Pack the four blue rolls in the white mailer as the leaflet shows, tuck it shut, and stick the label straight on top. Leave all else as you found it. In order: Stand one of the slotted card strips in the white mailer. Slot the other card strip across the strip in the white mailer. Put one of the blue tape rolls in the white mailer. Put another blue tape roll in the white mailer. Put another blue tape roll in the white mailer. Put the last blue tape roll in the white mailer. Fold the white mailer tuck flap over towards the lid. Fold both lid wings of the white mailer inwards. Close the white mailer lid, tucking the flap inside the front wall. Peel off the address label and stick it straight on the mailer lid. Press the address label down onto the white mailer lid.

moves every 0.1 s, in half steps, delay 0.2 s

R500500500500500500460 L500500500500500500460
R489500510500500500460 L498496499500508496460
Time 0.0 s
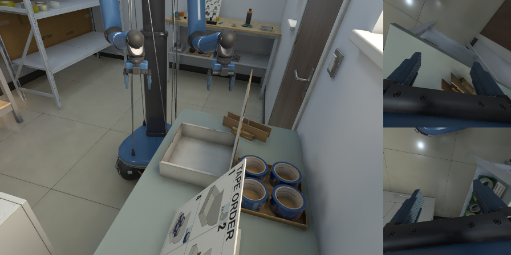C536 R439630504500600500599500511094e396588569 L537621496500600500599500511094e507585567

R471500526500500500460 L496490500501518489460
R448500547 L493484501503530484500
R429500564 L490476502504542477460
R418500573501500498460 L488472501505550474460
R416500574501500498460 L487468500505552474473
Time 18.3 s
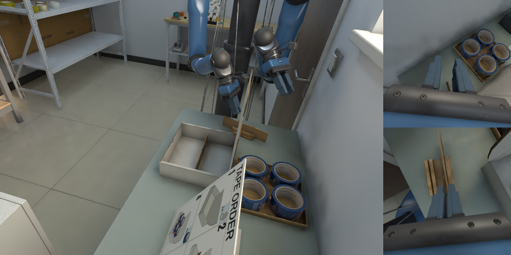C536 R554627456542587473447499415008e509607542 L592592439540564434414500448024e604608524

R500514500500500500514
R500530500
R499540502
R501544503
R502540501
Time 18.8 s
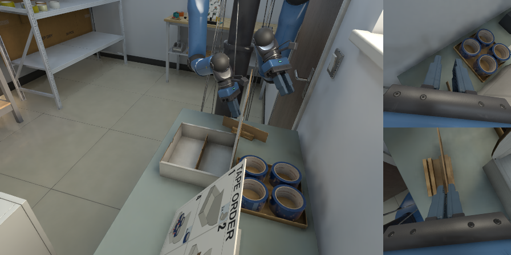C536 R554631456542587473446500416008e509607543 L592592439540564434414500448024e604608524

R502530501
R499518502
R499506502
hold
hold
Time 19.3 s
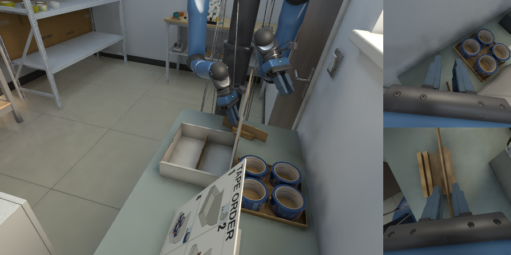C536 R554639456542587473446500416022e508607546 L592592439540564434414500448024e604608524

R500498500500500500478
hold
hold
R500500500
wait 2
R500486500
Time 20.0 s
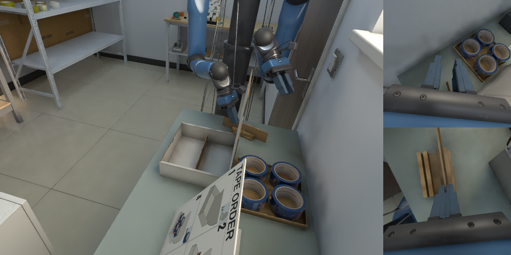C536 R554639456542587473446500416003e508607546 L592592439540564434414500448024e604608524

R500462500
R491442500500498500500 L494504504500496504500
R473432501499492502500 L481514507498490514500
R443444500497484503500 L466526513494480523500
R411474501497476503500 L452536518493472534500
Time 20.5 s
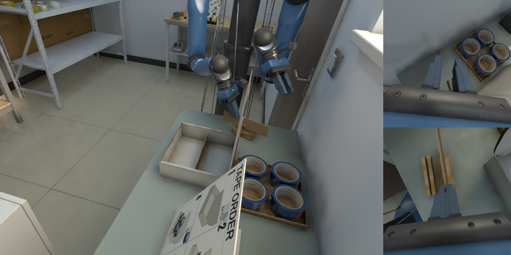C536 R553630456542587473447500415002e508607545 L590593439539565435416497446024e604608524

R392494501496470505500 L442542522493468541500
R386496499493470506500 L439542523492466542500
R391492488490472507500 L438542525492464542500
R397486471490476507500 L438542525492464542500
R412482447494484504500 L439542523493464543500
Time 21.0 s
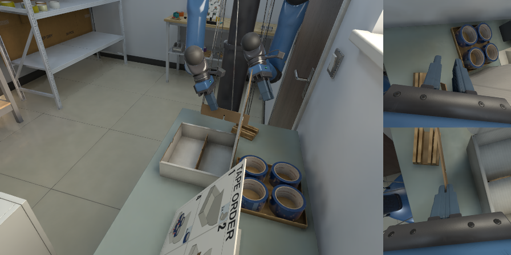C536 R527624456545587479469493405002e504607541 L576603444533573440440467427024e603608525

R433476421498492499500 L438540520495464544500
R452478403503498499500 L438536516496462542500
R464484396507502499500 L440532512499460541500
R478492393510504498500 L442528507501460540500
R488498391511504496500 L445526499502458538500
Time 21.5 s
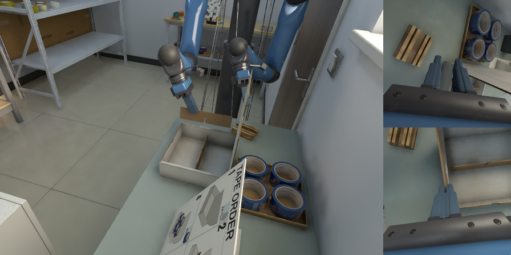C536 R507619436547587482480491403002e497600521 L559614450523581446486448416024e601607524

R498506398508504497500 L446524489503456537500
R505514417505504498500 L447522480504456535500
R508526444503504499500 L452518471507456534500
R505540474 L453516463507456534500
R502536495499502502500 L453516459505456533500
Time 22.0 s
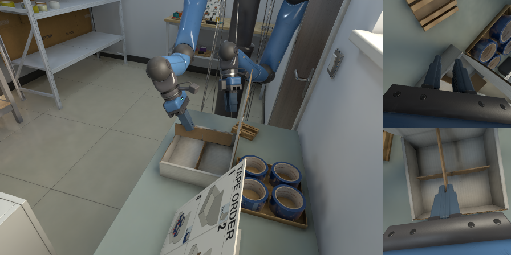C536 R505620412549586489477500403002e492583496 L545620448515588454533452419024e593606518

R502518501 L453516454505454533500
L453514450505454533500
L454514446505454533500
R502500501 L456514447505456533500
L457514450504458530500
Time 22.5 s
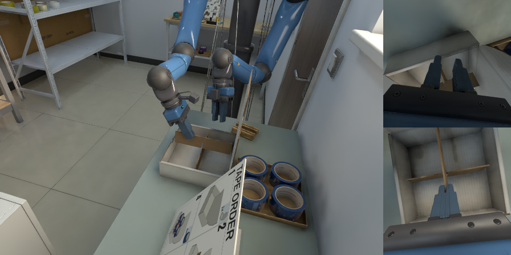C536 R506626409548587488476500403002e492581494 L531625434503593464579476444024e584601507

L463510457504462526500
L471506467503472521500
L482504481500484513500
hold
L500498500499498502500
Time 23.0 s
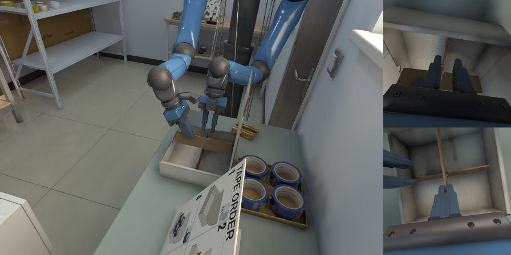C536 R506626409548587488476500403002e493581494 L521629423492594467597499474024e578596498

hold
hold
L500514500
L500530500
L500542500
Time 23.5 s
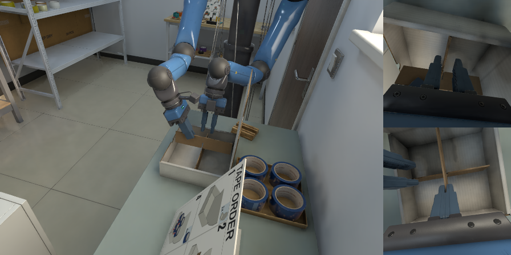C536 R506626409548587488476500403002e493581494 L521629422491594467597500476024e578596498

L500544500
L502540501
L501530503
L499516502
hold
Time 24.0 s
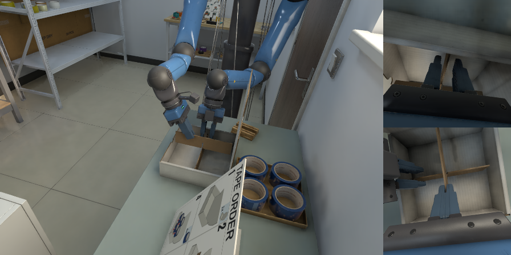C536 R506626409548587488476500403002e493581494 L521640422492594467597500476024e579597499

hold
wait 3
L503498499
hold
hold
hold
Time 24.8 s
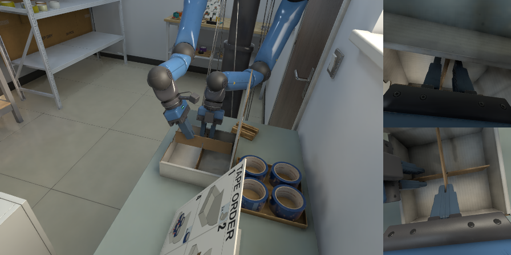C536 R506626409548587488476500403002e493581494 L521641422492594467597500476024e580597500

R500506500 L500498500500500500486
R500512500
R500514500
R499514502
R499518502 L499500502
R500522500
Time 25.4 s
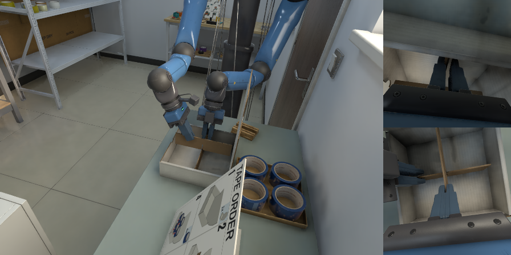C536 R506628409548587488476500403002e493581494 L521641422492594467597500476010e580597500

R500526500
R500528500
R500526500
R500524500
R500524500
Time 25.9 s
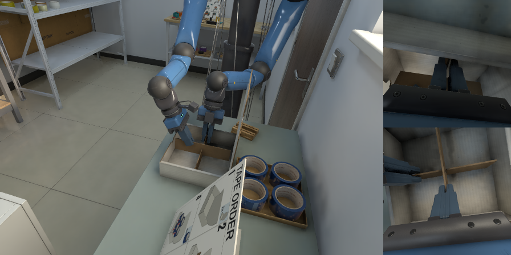C536 R506635409548587488476500403002e493581494 L521641422492594467597500476010e580597500

R499522502
R499512502
hold
hold
R500502500500500500520 L500500500500500500520
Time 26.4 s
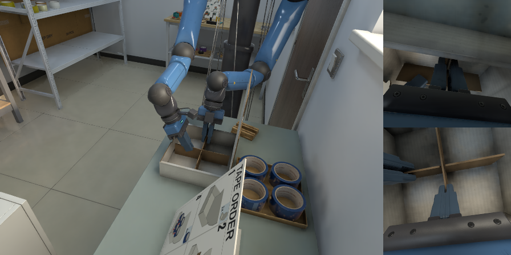C536 R506640409548587488476500403002e492581494 L521641422492594467597500476010e580597500

hold
hold
hold
hold
hold
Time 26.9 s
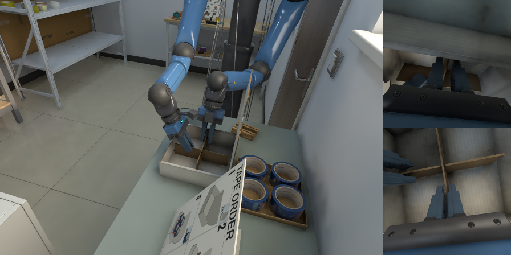C536 R506641409548587488476500403010e492581494 L521641422492594467597500476018e580597500

R502492501 L500486500
R502480501 L500462500
R500466500 L501438498
R497448501 L501420492497498501500
R480446504 L501406483497496503500
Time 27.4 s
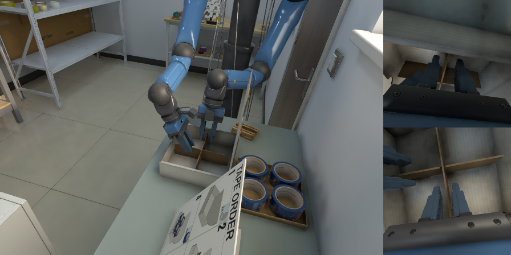C536 R506639409548587488476500403022e493581494 L521638422492594467597500476030e579597499

R448460514 L503396470494492504500
R416476521 L503390464492490503500
R398490526 L501390463491490505500
R394496526 L502390461489490504500
R395498527 L507390461489490504500
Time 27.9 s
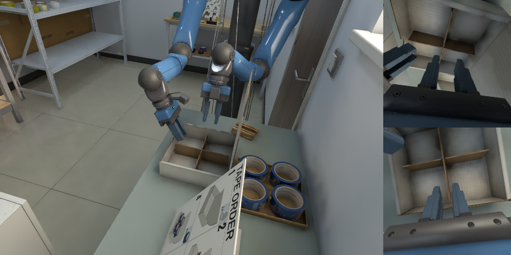C536 R495628411548587488476500403022e488582496 L522611416491592462598502481030e575592492

R409500527 L511390461489490506500
R432498519 L514390460486490507500
R457498511 L520392456486490507500
R482500505 L529396452488488508500
R495500502 L544406447490486508500
